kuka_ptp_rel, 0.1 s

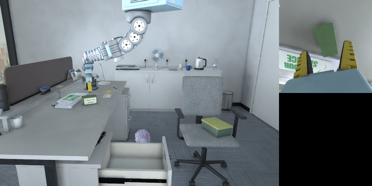R joints -41 24 30 1 16 -28 95, 738 -61 883, 0 0 -100, -91 42 0, 92. Torso joints 330. Base. Camera -672 999 1308, 59 -77 -25, -79 -61 0

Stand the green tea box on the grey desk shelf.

PTP_REL {A1 1.03, A2 -0.14, A3 -0.83, A4 -0.22, A5 0.13, A6 0.52, A7 0.26}
GRIP(92.0)
